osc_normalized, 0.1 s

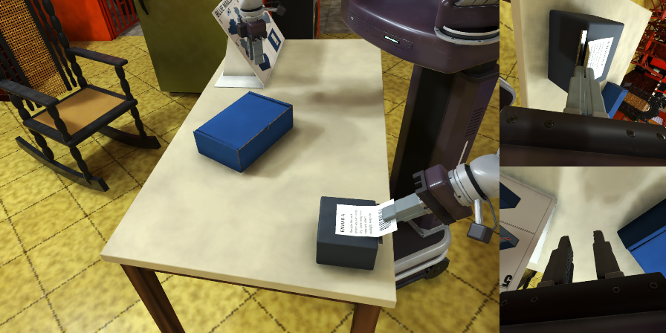R 360 -287 143, 0 0 -100, -1 100 0, 29. L 361 390 98, 64 -42 -64, 54 -35 76, 0. Base. Camera 713 731 634, -20 -73 -66, -93 35 -11

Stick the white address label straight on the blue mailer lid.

[0.000, 0.000, 0.000, 0.000, 0.000, 0.000, 0.37, 0.027, -0.015, 0.059, 0.009, 0.035, 0.001, 0.99, 0.000, 0.000, 0.000]
